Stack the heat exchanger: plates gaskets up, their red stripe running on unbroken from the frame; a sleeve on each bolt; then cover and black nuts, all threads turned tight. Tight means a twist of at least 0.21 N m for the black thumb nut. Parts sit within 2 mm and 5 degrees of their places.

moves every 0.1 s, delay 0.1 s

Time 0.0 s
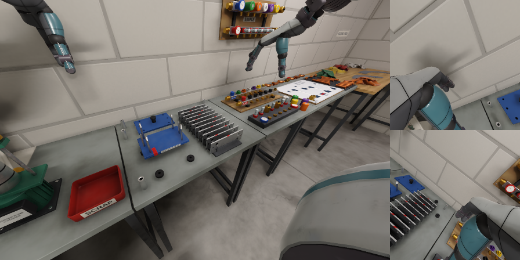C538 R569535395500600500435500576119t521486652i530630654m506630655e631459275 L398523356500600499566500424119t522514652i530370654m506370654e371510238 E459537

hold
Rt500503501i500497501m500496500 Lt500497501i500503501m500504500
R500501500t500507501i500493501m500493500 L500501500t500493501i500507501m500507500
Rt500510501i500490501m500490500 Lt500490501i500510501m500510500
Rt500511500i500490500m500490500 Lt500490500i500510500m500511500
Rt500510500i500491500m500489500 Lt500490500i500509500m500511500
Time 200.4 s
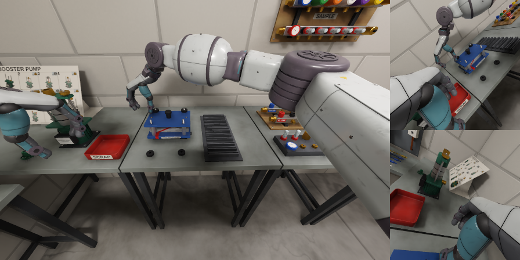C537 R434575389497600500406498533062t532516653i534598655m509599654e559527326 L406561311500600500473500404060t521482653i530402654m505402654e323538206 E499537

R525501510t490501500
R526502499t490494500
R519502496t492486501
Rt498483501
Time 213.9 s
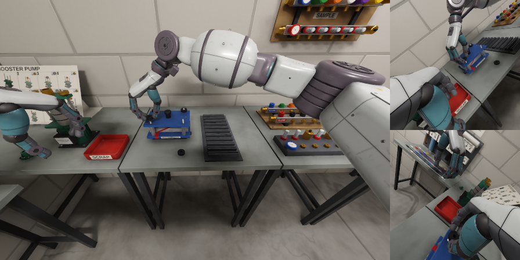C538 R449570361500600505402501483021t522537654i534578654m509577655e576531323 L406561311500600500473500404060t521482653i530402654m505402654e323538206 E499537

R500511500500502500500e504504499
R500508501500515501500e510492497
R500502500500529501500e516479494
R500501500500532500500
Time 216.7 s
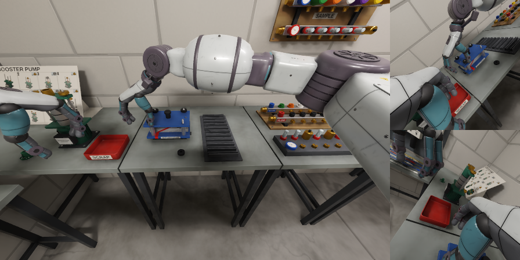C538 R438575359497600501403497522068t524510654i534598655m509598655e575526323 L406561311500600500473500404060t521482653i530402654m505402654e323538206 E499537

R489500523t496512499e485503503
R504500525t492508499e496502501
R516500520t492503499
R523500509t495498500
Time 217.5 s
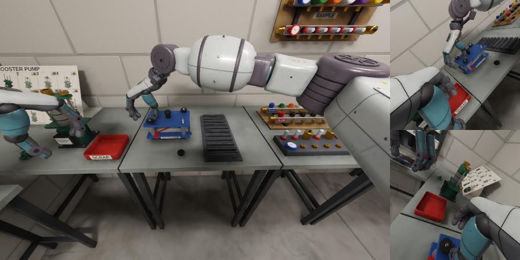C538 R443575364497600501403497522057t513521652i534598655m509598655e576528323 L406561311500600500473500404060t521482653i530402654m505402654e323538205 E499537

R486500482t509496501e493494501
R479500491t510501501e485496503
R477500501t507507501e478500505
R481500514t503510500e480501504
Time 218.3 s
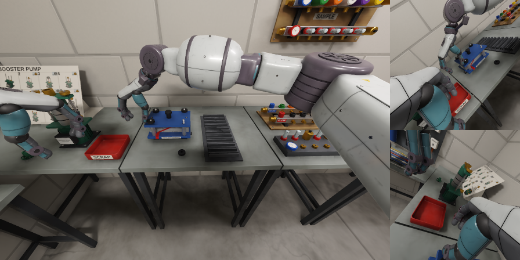C538 R436575366497600501403497523052t529526653i534598655m509598655e569527324 L406561311500600500473500404060t521482653i530402654m505402654e323538206 E499537

R524501498t492491500
R519502486t496486501e522498495
R510501479t501485501e515495496
R497500478t506489501e505494498
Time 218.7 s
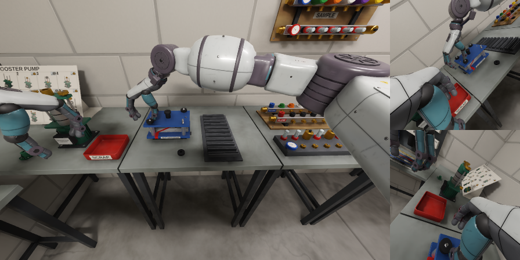C538 R443575364497600501403497522058t513520653i534598655m509598655e576528322 L406561311500600500473500404060t521482653i530402654m505402654e323538205 E499537

R487499482t508495500
R479501491t508500500
R477500501t506505500
R481500514t503509500
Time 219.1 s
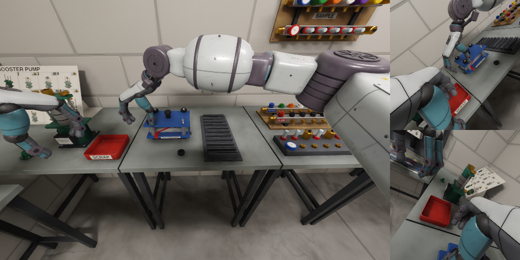C538 R437575359497600501403497522071t525507653i534598655m509598655e573526324 L406561311500600500473500404060t521482653i530402654m505402654e323538206 E499537

R490500522t499511500
R504501524t494510500e496503501
R516501522t492506501
R524501512t490499501
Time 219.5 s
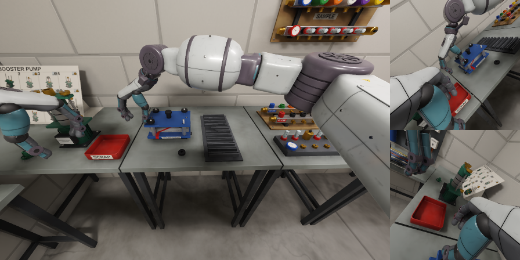C538 R435575366497600501403497523053t529525653i534598655m509598655e569527324 L406561311500600500473500404060t521482653i530402654m505402654e323538206 E499537

R525502501t491493501
R517502497t494487501
Rt498486501
Rt501490500
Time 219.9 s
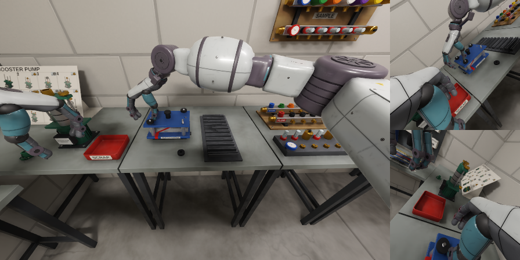C538 R443575367497600501403497522059t517519653i534598655m509598655e575529323 L406561311500600500473500404060t521482653i530402654m505402654e323538206 E499537

Rt503496500
Rt504501500
Rt503503500
R502500494t503503500
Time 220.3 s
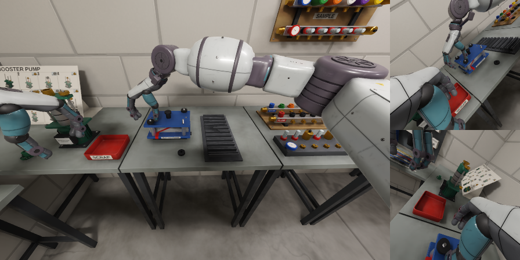C538 R443575367497600501403497522062t520516653i534598655m509598655e576529323 L406561311500600500473500404060t521482653i530402654m505402654e323538205 E499537

R504500484t502503500e510495497
R500500479t504502500e509494497
R491500478t505503500e498495500
R481500484t506504500e489495502
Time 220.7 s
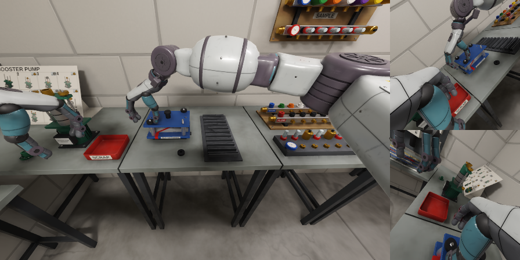C538 R443575361497600501403497522064t518514653i534598655m509598655e578527322 L406561311500600500473500404060t521482653i530402654m505402654e323538205 E499537

R474500494t505507500
R475500508t502508500
R482500520t499508500
R497500525t497504500
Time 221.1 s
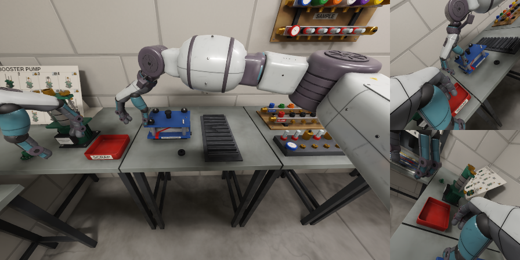C538 R434575361497600501403497522058t526519653i534598655m509598655e571526324 L406561311500600500473500404060t521482653i530402654m505402654e323538206 E499537

R511500522t497499500
R521500513t497497500e514503498
R526500501t498495500e524498495
R520500496t500493500
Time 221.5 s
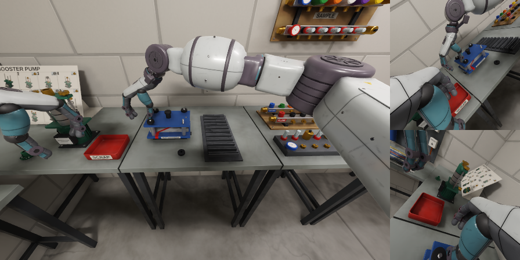C538 R439575369497600501403497522055t520523653i534598655m509598655e571529324 L406561311500600500473500404060t521482653i530402654m505402654e323538205 E499537

R510500496t501493500
Rt501495500
Rt501499500
Rt501501500
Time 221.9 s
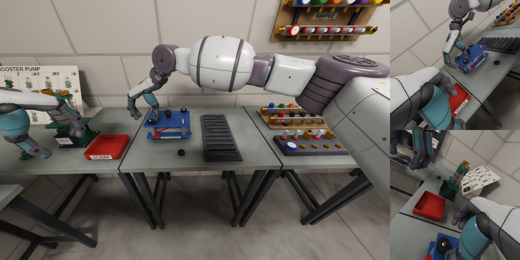C538 R443575367497600501403497522062t521516653i534598655m509598655e576528323 L406561311500600500473500404060t521482653i530402654m505402654e323538206 E499537

R500500500
R503500497t500501500i500498500m500497500
R513501486i500495500m500494500
R521502478500498500500i500495500
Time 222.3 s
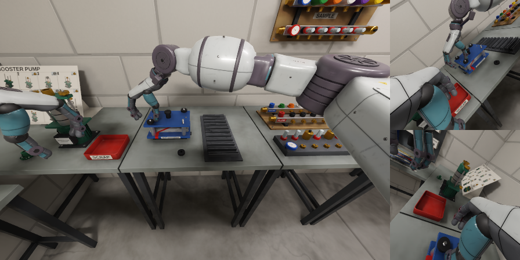C538 R445575365497600501403497522059t521517653i534596655m509595655e579528322 L406561311500600500473500404060t521482653i530402654m505402654e323538205 E499537

R516502484500490500500i500495500m500494500
R506502495500485500500i500495500m500494500e501513501
R499503501499489500500i500495500m500494500e495507502
Ri500495500m500494500
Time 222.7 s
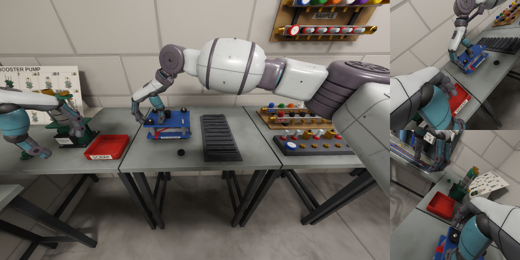C538 R449575361497600501400497507052t522516653i534589655m509588655e582531322 L406561311500600500473500404060t521482653i530402654m505402654e323538206 E499537

Ri500495500m500494500
Ri500495500m500494500
Ri500495500m500494500
Ri500494500m500494500
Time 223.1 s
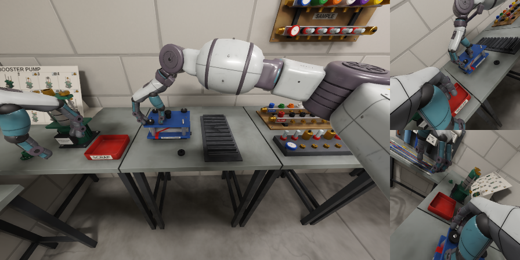C538 R449575361497600500400497507045t522517653i534583655m509581655e582531322 L406561311500600500473500404060t521482653i530402654m505402654e323538206 E499537

Ri500494500m500499500
Ri500494500m500500499
Rt500504500i500499500m500498499
Rt500508500i499498499m500495499
R500502501t500514499i499495498m499493498
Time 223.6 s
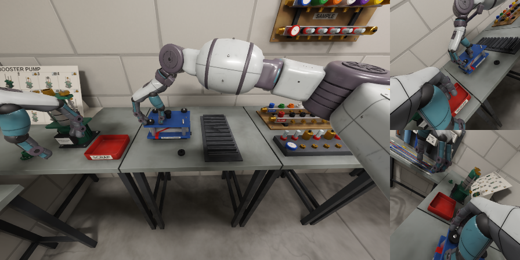C538 R449575361497600500400497507042t522516653i534578655m509580655e582531322 L406561311500600500473500404060t521482653i530402654m505402654e323538206 E499537

Rt501519498i499492498m499490497
Rt501515498i499492498
R501502500500503500500t501512498i499490498m500489497
R502501500500516500500t500509499i499490498m500489497
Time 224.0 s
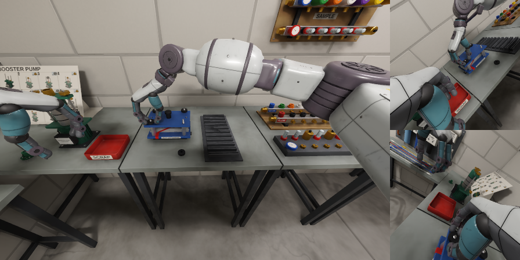C538 R449576361497600500400497506023t522533652i534576654m509575654e582531322 L406561311500600500473500404060t521482653i530402654m505402654e323538206 E499537

R502501500500528500500
R502502500500533500500t501509498m499489496
R503502499500533500500e504482496
R502502499500534500500t502509498e500499500
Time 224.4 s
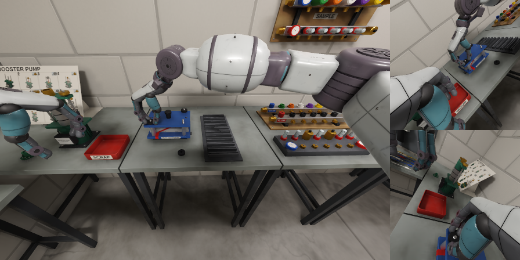C538 R449575361497600501411497545021t521533652i534574655m509575655e584522320 L406561311500600500473500404060t521482653i530402654m505402654e323538206 E499537

R502502499500535500500i498491497
R502502499500538499500
R501502498500541499500
R500502498500545499500
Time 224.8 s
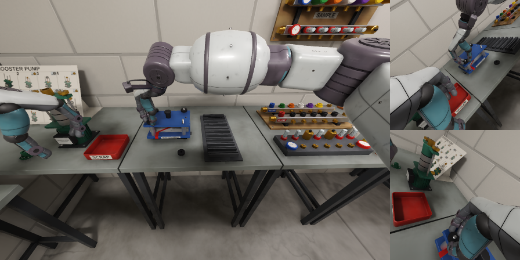C538 R449575361497600502440497580021t522534652i534574655m509574655e581520320 L406561311500600500473500404060t521482653i530402654m505402654e323538205 E499537

R500502498500548499500e452483506
R500502498500551498500 Le500500499
R499502497500551498500e441489504
R499503498500551498500t505509498e441489501
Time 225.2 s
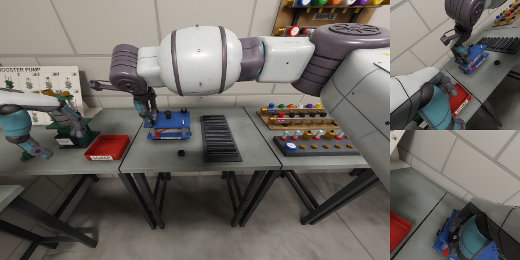C538 R449575362499600503515497599020t519533652i534573655m509574655e558514323 L406561311500600500473500404060t521482653i530402654m505402654e323538206 E499537

R499503497500551498500e439472493
R499502497500537498500e452469490
R498502497500516498500t508511498i498495498
hold
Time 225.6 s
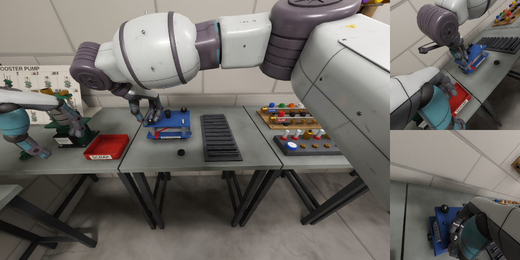C538 R449575362501600503566497575020t520533652i534571654m509575655e542505321 L406561311500600500473500404060t521482653i530402654m505402654e323538206 E499537

R500502496499501500500
Rt504509498
Rt501504499i499498499m500495498
Rt499500500i500499500m500500501
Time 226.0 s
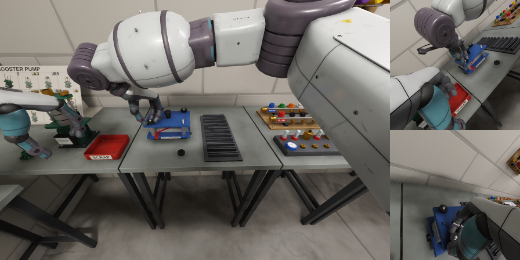C538 R449575362502600503569497573020t522533652i534572654m509576655e540504320 L406561311500600500473500404060t521482653i530402654m505402654e323538205 E499537

R499501497t500499500i500501500m500501500
Rt500499500
R500496497t500498500i499500499m500500499
R501488497500499500500t500497500i499501500m500501500
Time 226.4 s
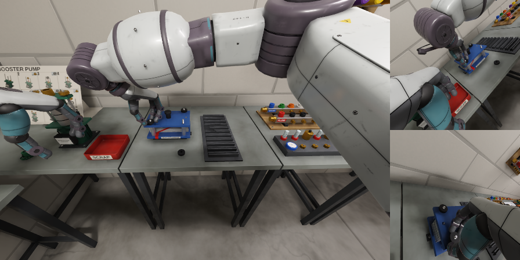C538 R449575361502600502569497573024t522532652i535575655m509579656e540504320 L406561311500600500473500404060t521482653i530402654m505402654e323538205 E499537

R508483493500493500500t500494500i499505499m500505499
R517483488500484501500t500491501i500513500m500512499
R525490485499478501500t500490501i500516500m500513499e548487495
R529498484499474500500
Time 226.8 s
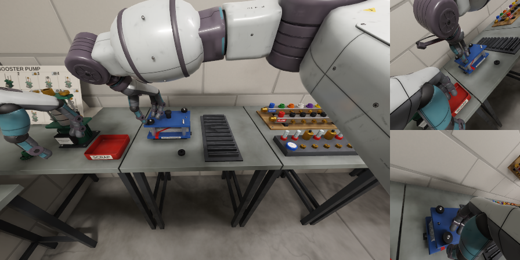C538 R452569359502600503560497580036t521526652i534581654m509584655e548501320 L406561311500600500473500404060t521482653i530402654m505402654e323538205 E499537

R529504483499473500500t500497500
R529506483499473501500t500501500
R529510482498473501500t500502500e560508490
R529514482498473500500t500503500 L500500500500500500500
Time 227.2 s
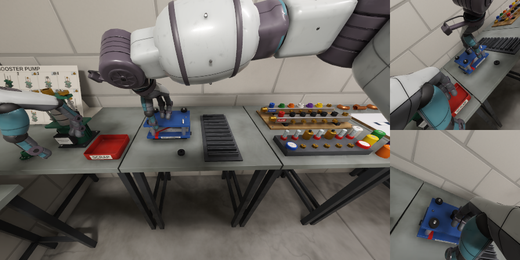C538 R464570351501600503524497597052t521520653i534592654m509593654e572500317 L406561311500600500473500404060t521482653i530402654m505402654e323538205 E499537

R529520483499473500500
R529527483499473501500e557524485
R524534487498478501500
R516538491498485501500
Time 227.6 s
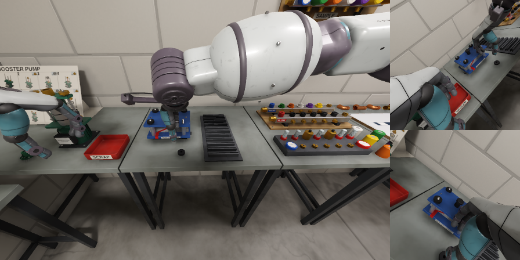C538 R478580342500600502478498598049t521523653i534592654m509593654e600509310 L406561311500600500473500404060t521482653i530402654m505402654e323538205 E499537

R508536495499492501500e514524499
R503528500e504515502 Le499499500
R501521504
Rm499503500
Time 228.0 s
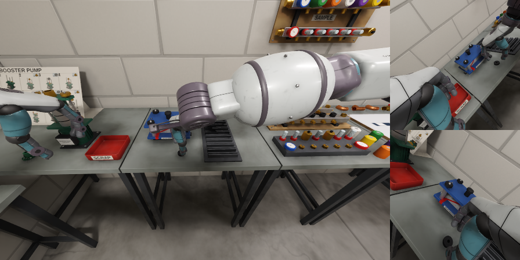C537 R481592340499600503468497595048t521523653i534592654m510590654e604517311 L406562312500600500473501404060t521482653i530402654m505402654e323538206 E499537

hold
Rm499504500
Rm499502501
R500502503499501500500t500504500i500497500m500497500
